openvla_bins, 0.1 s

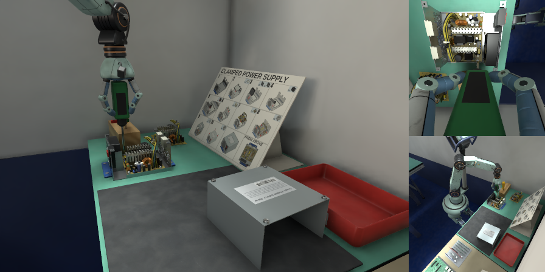R -247 -79 788, 1 95 31, -100 -2 9, 41, tips 0 -29 146, 26 15 146, -23 13 145. Base. Camera 330, 1 -95 -31

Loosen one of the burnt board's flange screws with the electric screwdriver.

128 130 129 128 128 128 46 128 128 127 128 128 128 128 128 128 128 128 128
